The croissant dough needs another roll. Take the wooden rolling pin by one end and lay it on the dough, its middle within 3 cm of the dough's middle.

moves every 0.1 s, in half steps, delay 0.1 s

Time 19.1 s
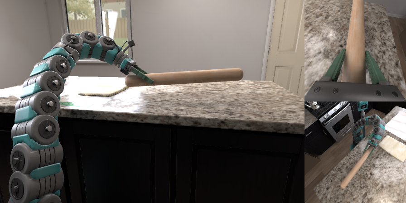C516 R502540468583555492491500400052e416521423

R491494549499478496500
R487494548500476494500
R482494545500476494500
R478492542500476494500
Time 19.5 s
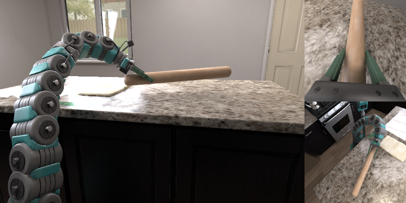C516 R499540479582556508511499401052e417520422

R477496539500478494500
R473498536500478494500
R472496536502476494500
R468494533501476496500
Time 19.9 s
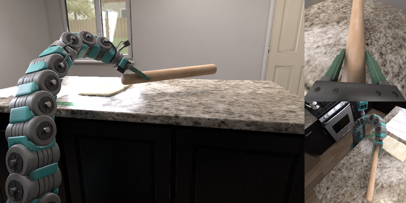C516 R494540489579556524530498405052e416519419

R465494530501476496500
R463494529502476494500
R461494522504478495500
R459494520504478495500
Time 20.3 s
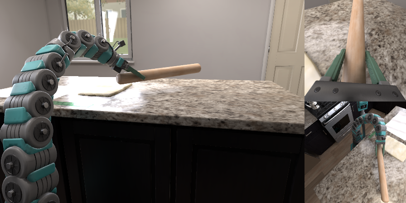C516 R486541496572558539549497413052e416518414

R456492515504476495500
R454492510501476496500
R454492508503476497500e510494465
R452494508504476495500e508494463
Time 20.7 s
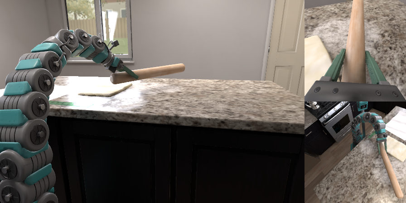C516 R476541500562559552566497425052e416516408

R449494505504476495500e498496462
R451492497505478497500e498496462
R450494493505478497500e499496458
R448494492505476497500e500496456
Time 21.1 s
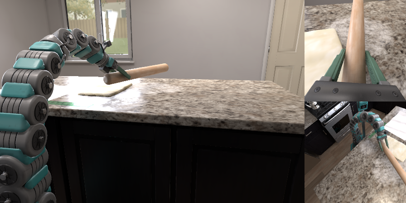C516 R465541501550559563580497440052e419515400

R448494486505476497500e502498455
R449492482505478497500e504500455
R448492479505478497500e504500454
R448494477505476497500e509500451
